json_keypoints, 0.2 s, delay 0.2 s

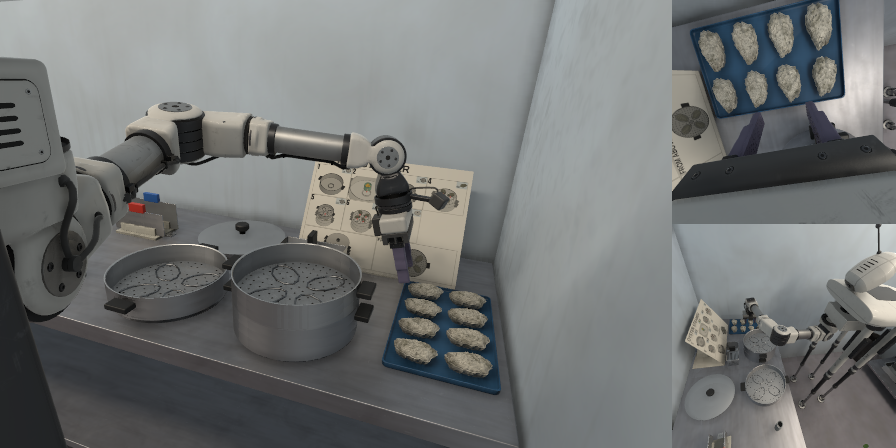R 709 -324 133, 0 -27 -96, -100 -4 1, 59. Base. Camera 21 -374 483, 89 25 -37, 29 -95 6
{"arm": {"points": [709.4, -291.6, 248.6, 749.1, -322.7, 132.7, 669.8, -325.7, 133.6]}, "base": [0.0, 0.0, 0.000]}

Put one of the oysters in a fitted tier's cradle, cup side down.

{"arm": {"points": [689.9, -339.0, 203.9, 734.3, -363.5, 88.1, 655.4, -371.6, 86.7]}, "base": [-0.1, 0.0, 0.000]}
